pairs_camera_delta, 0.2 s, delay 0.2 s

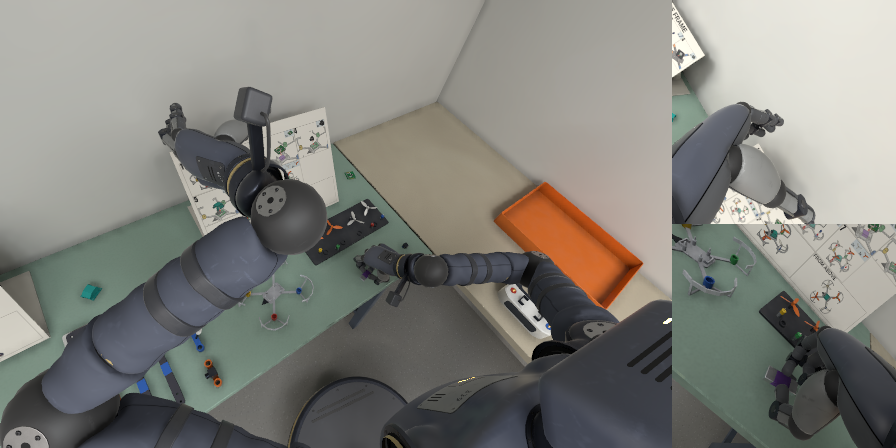R 83 137 896, -20 49 85, -72 -66 21, 4, tips 18 33 106, 19 59 108, 6 44 65, -10 41 58, -22 41 53. L -157 -151 442, -4 -71 70, 100 -4 1, 96, tips 15 12 123, 21 -106 124, 4 -106 125, -13 -107 122, -28 -104 102. Base. Camera 845, 16 -54 -83

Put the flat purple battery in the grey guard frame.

R: position x=-90 y=-3 z=-38 rotation rx=+3.7 ry=-1.9 rz=+0.4 grip=-4 thumb thumb_x=+1 thumb_y=+3 thumb_z=-1 index index_x=+1 index_y=-4 index_z=-2 ring ring_x=+0 ring_y=+0 ring_z=-1 little little_x=+0 little_y=+0 little_z=+0 | L: position x=-1 y=+0 z=+0
